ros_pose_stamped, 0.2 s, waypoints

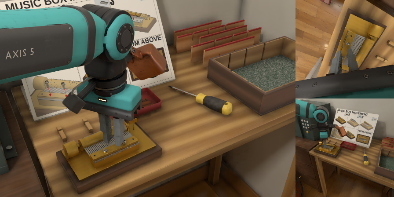R 657 105 82, 0 0 -100, -27 96 0, 15. Camera 306 -272 524, 64 52 -56, 62 -78 -2
pose: {position: {x: 0.6574, y: 0.1047, z: 0.0823}, orientation: {x: 0.135, y: -0.991, z: 0.001, w: 0.001}}
gripper: {position: 0.0149}

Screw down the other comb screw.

pose: {position: {x: 0.6651, y: 0.1018, z: 0.0826}, orientation: {x: 0.419, y: -0.908, z: -0.002, w: -0.001}}
